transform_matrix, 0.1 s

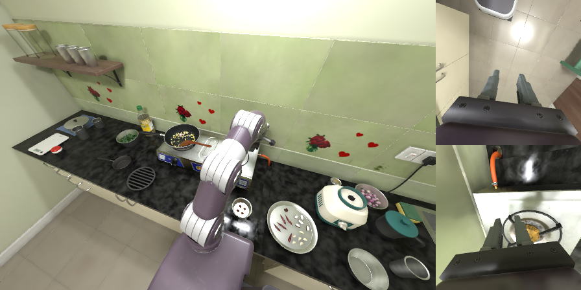R -2 -727 211, 10 -28 -96, -11 95 -29, 28. L 389 220 205, 7 1 -100, -11 99 0, 39. Base. Head -69 46. Camera -30 -78 867, 25 -65 -72, -93 -36 0
right matrix: -0.989 -0.111 0.096 -0.002 -0.133 0.952 -0.276 -0.727 -0.060 -0.286 -0.956 0.211; gripper: 0.028
left matrix: -0.992 -0.106 0.073 0.389 -0.106 0.994 0.008 0.220 -0.073 0.000 -0.997 0.205; gripper: 0.039
base: 0.000 0.000 0.000
head: -1.199 0.798

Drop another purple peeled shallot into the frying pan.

right matrix: -0.989 -0.111 0.096 -0.002 -0.133 0.952 -0.276 -0.727 -0.061 -0.286 -0.956 0.211
base: -0.001 0.000 0.000
head: -1.196 0.798
